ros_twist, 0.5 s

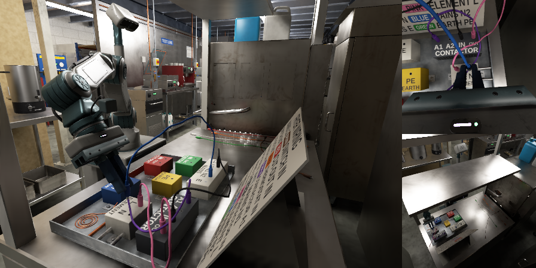R 554 -533 128, 56 1 -83, 1 -100 -1, 11. Base. Camera 865 -839 356, -39 88 -28, 91 41 1

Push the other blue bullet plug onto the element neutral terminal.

twist: {linear: {x: 0.001, y: -0.007, z: -0.027}, angular: {x: -0.02, y: -0.05, z: 0.01}}
gripper: {position: 0.000}
cmd_vel: {linear: {x: 0.000, y: 0.000}, angular: {z: 0.000}}
